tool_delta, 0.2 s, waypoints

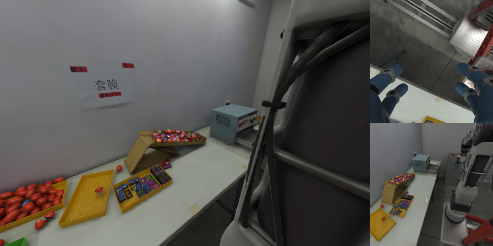R 406 248 312, 0 100 -1, -37 -1 -93, 89, tips 18 -55 147, 18 50 147, -18 50 147, -18 -50 147. Base. Camera 592, 0 38 92, 100 0 0

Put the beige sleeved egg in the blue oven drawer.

R441491509501499472483t500508500i500489500m500489500r500511500
